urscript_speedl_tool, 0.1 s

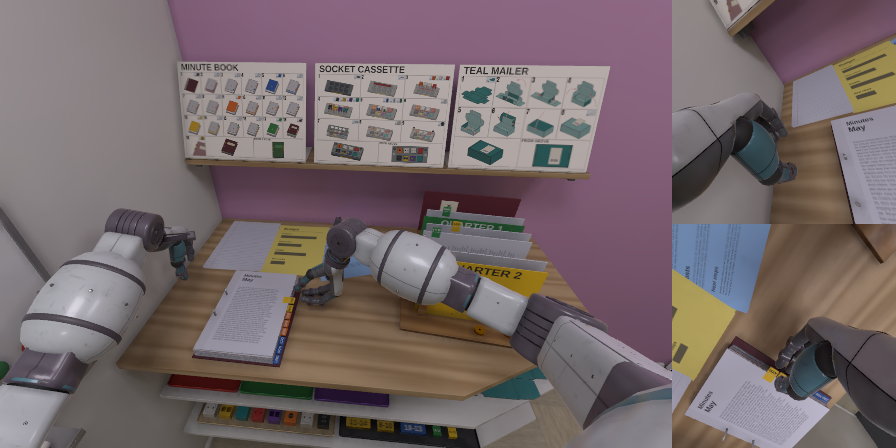R -96 654 620, -85 53 4, 53 85 -4, 14, tips 22 41 153, 34 75 154, 9 76 154. L -430 577 648, -1 100 6, 25 6 -97, 52, tips 21 -22 153, 30 -94 154, 6 -94 154. Base. Head -26 34. Camera 734, 0 56 83, 100 0 0

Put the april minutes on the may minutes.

speedl(in_tool([0.052, -0.008, -0.208, -0.49, -0.28, -0.76]), a=5) # right
rq_move(226) # right
set_thumb([0.000, 0.000, 0.000]) # right
set_index([-0.001, 0.011, 0.001]) # right
set_middle([0.006, -0.009, -0.005]) # right
speedl(in_tool([0.000, 0.000, 0.000, 0.00, 0.00, 0.00]), a=5) # left
rq_move(144) # left
set_thumb([0.000, 0.000, 0.000]) # left
set_index([0.000, 0.000, 0.000]) # left
set_middle([0.000, 0.000, 0.000]) # left
set_base([0.000, 0.000, 0.00])
set_head([0.00, 0.00])
